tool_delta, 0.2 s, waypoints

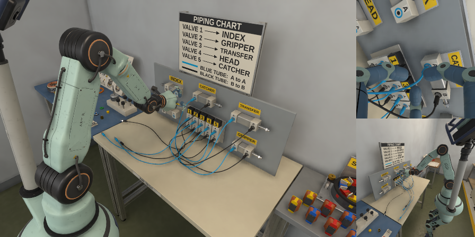R 11 532 976, 56 36 75, 77 -55 -31, 25, tips 0 -20 133, 18 10 133, -18 10 132. Base. Camera 799, 0 55 84, 100 0 0

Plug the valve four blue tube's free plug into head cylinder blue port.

R493453483517502490501t500499500i500500500m500500500
